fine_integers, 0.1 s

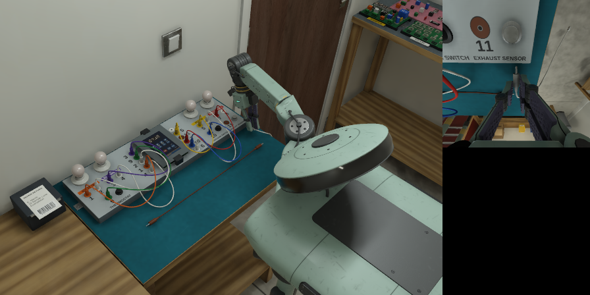R 667 -390 908, -35 0 -94, 1 -100 0, 12. Base. Camera -166 676 2112, 48 -52 -70, -70 -71 5
66660,-39012,90820,-30917,-99,5503,1155,0,0,0

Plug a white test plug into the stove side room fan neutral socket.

67513,-39043,90920,-31010,-94,5081,994,-8,-3,0
